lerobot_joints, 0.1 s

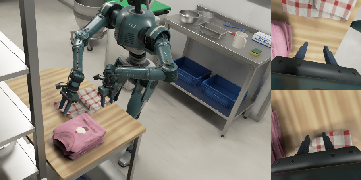R joints 76 -14 -106 39 67 -59 -113, 608 83 843, 43 0 -90, -4 -100 -2, 39. L joints 86 55 -98 107 85 -81 -38, 436 251 924, -1 0 -100, -100 0 1, 50. Torso joints 425. Base. Camera 1255 1126 1892, -62 -52 -58, -71 69 14
{"right_j1.pos": 76.3, "right_j2.pos": -13.6, "right_j3.pos": -105.6, "right_j4.pos": 39.2, "right_j5.pos": 66.9, "right_j6.pos": -58.9, "right_j7.pos": -112.7, "right_grip.pos": 35, "left_j1.pos": 86.1, "left_j2.pos": 55.4, "left_j3.pos": -97.6, "left_j4.pos": 107.3, "left_j5.pos": 85.0, "left_j6.pos": -80.6, "left_j7.pos": -37.8, "left_grip.pos": 45, "t1.pos": 424.6, "forward.pos": 0.0, "left.pos": 0.0, "turn_left.pos": 0.0}

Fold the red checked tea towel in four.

{"right_j1.pos": 76.2, "right_j2.pos": -13.0, "right_j3.pos": -105.8, "right_j4.pos": 40.2, "right_j5.pos": 66.6, "right_j6.pos": -58.9, "right_j7.pos": -112.1, "right_grip.pos": 35, "left_j1.pos": 86.1, "left_j2.pos": 55.4, "left_j3.pos": -97.6, "left_j4.pos": 107.2, "left_j5.pos": 85.0, "left_j6.pos": -80.6, "left_j7.pos": -37.8, "left_grip.pos": 45, "t1.pos": 424.5, "forward.pos": 0.0, "left.pos": 0.0, "turn_left.pos": 0.0}
